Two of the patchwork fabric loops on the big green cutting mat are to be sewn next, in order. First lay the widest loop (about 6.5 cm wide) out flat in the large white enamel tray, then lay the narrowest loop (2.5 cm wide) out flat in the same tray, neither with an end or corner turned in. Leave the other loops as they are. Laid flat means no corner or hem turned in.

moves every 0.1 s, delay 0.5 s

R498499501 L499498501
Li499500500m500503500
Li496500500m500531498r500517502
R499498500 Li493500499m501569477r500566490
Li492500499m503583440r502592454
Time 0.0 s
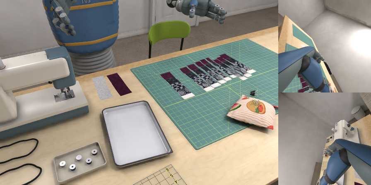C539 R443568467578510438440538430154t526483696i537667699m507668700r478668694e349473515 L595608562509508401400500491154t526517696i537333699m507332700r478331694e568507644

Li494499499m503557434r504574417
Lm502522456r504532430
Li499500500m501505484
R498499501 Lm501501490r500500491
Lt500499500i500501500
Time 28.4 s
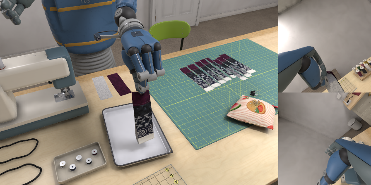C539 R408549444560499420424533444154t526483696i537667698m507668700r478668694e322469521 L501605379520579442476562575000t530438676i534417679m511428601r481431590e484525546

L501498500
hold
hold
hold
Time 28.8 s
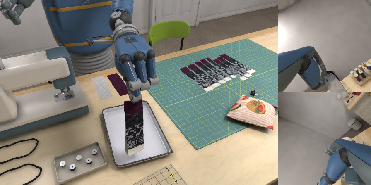C539 R408549444560499420424533443154t526483696i537667698m507668700r478668694e322469522 L496605369519578441477562575000t530438676i534417679m511428601r481431590e482544541

hold
hold
hold
hold
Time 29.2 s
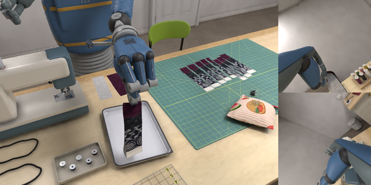C539 R408549444560499420425533443154t526483696i537667699m507668700r478668694e322469521 L496605368519577439477564574000t530438676i534417679m511428601r481431590e481547541

hold
hold
hold
hold
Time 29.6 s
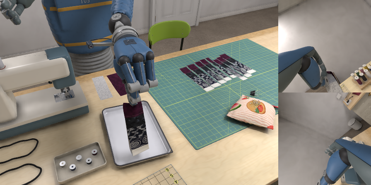C539 R408549444560499420425533443154t526483696i537667698m507668700r478668694e322469521 L496605367519577439477564573000t530438676i534417679m511428601r481431590e481548541

hold
hold
hold
hold
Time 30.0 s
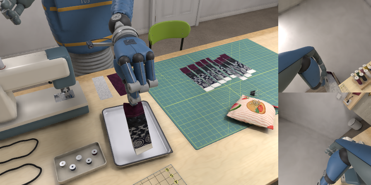C539 R408549444560499420425533443154t526483696i537667698m507668700r478668694e322469521 L496605367519577439477564573000t530438676i534417679m511428601r481431590e481548541

hold
hold
hold
hold
